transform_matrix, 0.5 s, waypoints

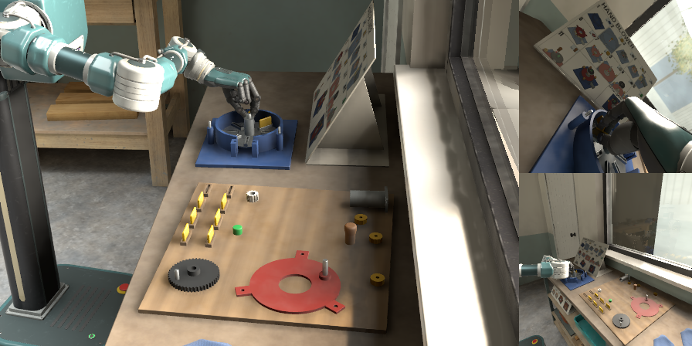R 532 97 56, 40 -13 -91, 91 16 38, 0, tips 15 39 124, 24 53 126, 6 54 125, -10 42 56, -22 41 51. Base. Camera 1097 -1705 906, -25 84 -47, 96 27 -3
matrix: -0.095 0.913 0.397 0.532 0.978 0.159 -0.132 0.097 -0.184 0.376 -0.908 0.056; gripper: 0.000; thumb: 0.015 0.039 0.124; index: 0.024 0.053 0.126; middle: 0.006 0.054 0.125; ring: -0.010 0.042 0.056; little: -0.022 0.041 0.051
base: 0.000 0.000 0.000

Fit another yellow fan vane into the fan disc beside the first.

matrix: -0.091 0.970 0.225 0.534 0.980 0.127 -0.154 0.103 -0.178 0.207 -0.962 0.054; thumb: 0.016 0.048 0.121; index: 0.022 0.048 0.124; middle: 0.006 0.051 0.124; ring: -0.011 0.042 0.056; little: -0.021 0.041 0.052
